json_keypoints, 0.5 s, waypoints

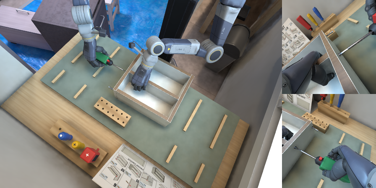R 470 -176 115, -38 31 -87, 92 3 -39, 36, tips 15 18 125, 22 69 125, 3 69 125, -13 69 122, -28 67 109. L 476 30 64, -4 2 -100, -100 3 4, 10, tips 16 -29 123, 22 -54 125, 4 -55 125, -12 -54 121, -28 -53 109. Base. Camera 798 170 840, -34 -12 -93, -49 87 7
{"right": {"points": [515.9, -212.9, 220.2, 444.7, -176.7, 126.4, 495.9, -175.3, 104.6], "thumb": [14.8, 18.4, 125.1], "index": [21.8, 68.9, 125.4], "middle": [2.6, 69.3, 125.0], "ring": [-12.9, 69.0, 121.7], "little": [-28.1, 66.9, 109.4]}, "left": {"points": [480.1, 28.2, 183.6, 460.6, 30.7, 64.3, 490.8, 29.9, 63.1], "thumb": [16.3, -29.3, 123.5], "index": [22.1, -54.2, 125.3], "middle": [3.9, -55.0, 124.8], "ring": [-12.2, -54.2, 120.9], "little": [-27.7, -53.1, 108.7]}, "base": [0.0, 0.0, 0.000]}

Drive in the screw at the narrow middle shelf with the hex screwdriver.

{"right": {"points": [517.7, -208.2, 219.9, 450.6, -170.3, 125.7, 487.5, -169.1, 108.7], "thumb": [25.0, 71.8, 99.0], "index": [20.5, 44.1, 117.3], "middle": [4.6, 57.3, 122.0], "ring": [-11.6, 62.3, 119.7], "little": [-28.0, 63.9, 108.5]}, "left": {"points": [479.2, 26.1, 179.9, 462.6, 27.1, 60.6, 482.6, 26.7, 59.5], "thumb": [19.3, -59.3, 111.5], "index": [19.8, -37.4, 117.4], "middle": [4.7, -49.1, 121.8], "ring": [-11.2, -47.2, 116.3], "little": [-25.8, -52.5, 108.6]}}
